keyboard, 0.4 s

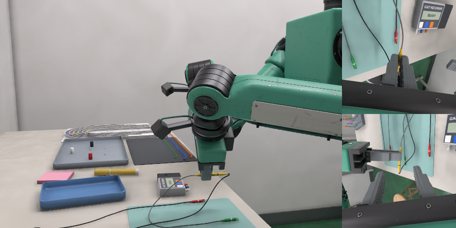R 73 163 762, -4 62 -78, -24 75 61, 48. L 70 223 676, 1 84 54, -4 -54 84, 5. Camera 306, 0 15 99, 100 1 0

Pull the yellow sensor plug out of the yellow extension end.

R> d1 f17 s36 e5 l10 x14 L> a21 r17 s5 i7 e2 j1 x5
